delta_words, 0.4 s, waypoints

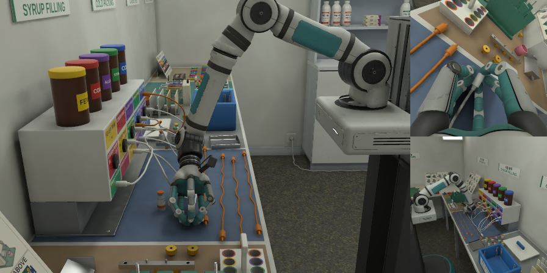R -44 539 923, 4 52 -85, -96 26 12, 22, tips 0 -20 145, 18 -6 145, 11 15 145, -11 15 145, -15 -6 145. Base. Camera 1375, -1 33 94, 100 2 0

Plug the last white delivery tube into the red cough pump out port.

R right 1 down 1 tipnear 2 close 1t500499500i500500500m500500500r501499500l498500501 B500500500
